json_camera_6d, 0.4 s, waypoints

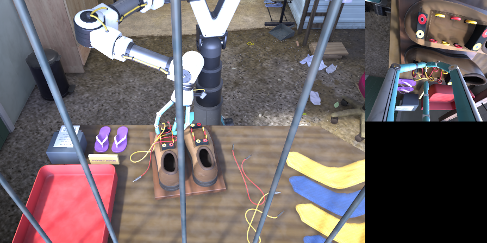R -36 38 1255, -22 79 57, -18 54 -82, 37, tips 0 -8 199, 5 3 199, -52 30 200. Base. Camera 1835, -2 -69 -72
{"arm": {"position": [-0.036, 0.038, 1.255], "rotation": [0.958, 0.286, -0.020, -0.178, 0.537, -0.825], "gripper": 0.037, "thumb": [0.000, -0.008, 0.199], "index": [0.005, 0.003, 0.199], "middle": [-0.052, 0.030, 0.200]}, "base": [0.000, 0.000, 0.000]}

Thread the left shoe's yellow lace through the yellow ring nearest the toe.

{"arm": {"position": [-0.036, 0.038, 1.255], "rotation": [0.958, 0.286, -0.020, -0.177, 0.537, -0.825], "gripper": 0.033, "thumb": [0.000, -0.005, 0.199], "index": [0.004, -0.002, 0.197], "middle": [-0.052, 0.030, 0.200]}, "base": [0.000, 0.000, 0.000]}
